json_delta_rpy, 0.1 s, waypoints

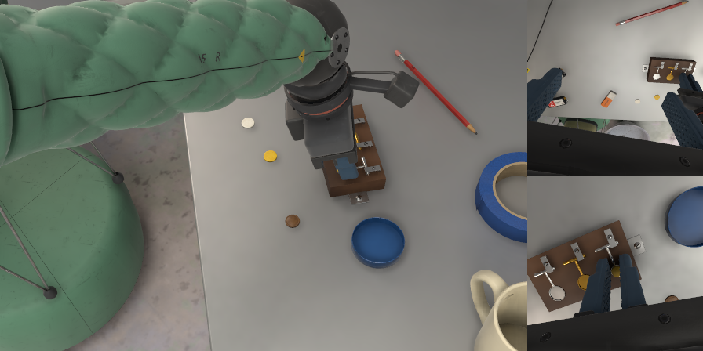R 712 -314 37, 26 0 -97, 0 -100 0, 12. L 758 -105 270, 0 0 -100, 0 -100 0, 110. Camera 646 -772 670, -4 57 -82, 100 1 -5

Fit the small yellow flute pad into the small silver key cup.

{"right": {"position": {"x": -0.1, "y": -0.1, "z": 0.0}, "rotation": {"roll": -0.1, "pitch": -0.1, "yaw": 0.2}, "grip": 0.15}, "left": {"position": {"x": 0.2, "y": -0.5, "z": 0.1}, "rotation": {"roll": -0.1, "pitch": -0.1, "yaw": 0.0}}}
